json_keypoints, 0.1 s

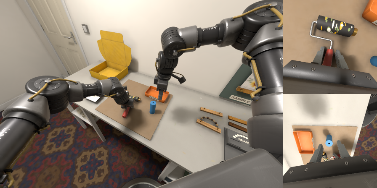R 498 -242 1006, 0 0 -100, -85 53 0, 45. L 617 -67 827, 36 -21 -91, -51 -86 0, 37. Base. Head -16 44. Camera 129 -23 1412, 69 -20 -69, -27 -96 0
{"right": {"points": [497.9, -241.6, 1125.8, 526.1, -259.0, 1005.9, 470.5, -224.5, 1005.6]}, "left": {"points": [572.8, -41.1, 936.3, 602.1, -91.3, 827.5, 630.9, -42.5, 827.5]}, "base": [0.0, 0.0, 0.000], "head": [-0.277, 0.768]}

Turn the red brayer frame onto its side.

{"left": {"points": [572.4, -41.0, 936.6, 610.2, -77.1, 827.9, 622.3, -56.5, 827.9]}}
